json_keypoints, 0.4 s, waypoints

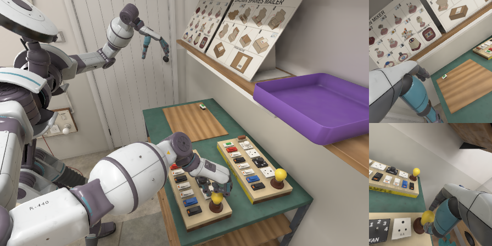R 661 -498 125, 10 -6 -99, 86 -49 12, 21, tips 21 30 153, 24 87 155, 8 56 87. L 610 330 412, 0 0 -100, -100 0 0, 119, tips 22 14 152, 30 -130 154, 6 -130 154. Base. Camera 431 -898 727, 23 80 -55, 96 -29 -2
{"right": {"points": [648.7, -490.8, 243.7, 643.2, -487.8, 122.1, 679.0, -508.0, 127.0], "thumb": [20.6, 29.6, 153.0], "index": [23.6, 86.7, 155.1], "middle": [8.4, 56.1, 86.8]}, "left": {"points": [609.9, 330.3, 531.9, 540.5, 330.0, 411.9, 679.5, 329.8, 412.0], "thumb": [21.5, 13.7, 151.9], "index": [29.9, -129.6, 153.6], "middle": [5.8, -130.1, 154.5]}, "base": [0.0, 0.0, 0.000]}

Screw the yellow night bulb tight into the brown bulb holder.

{"right": {"points": [648.7, -490.8, 244.1, 640.7, -485.9, 122.1, 681.8, -509.2, 127.7], "thumb": [12.0, 25.8, 152.9], "index": [32.7, 89.6, 155.1], "middle": [8.4, 56.1, 86.2]}, "left": {"points": [609.8, 330.5, 532.1, 540.3, 330.2, 412.1, 679.3, 330.0, 412.1]}}
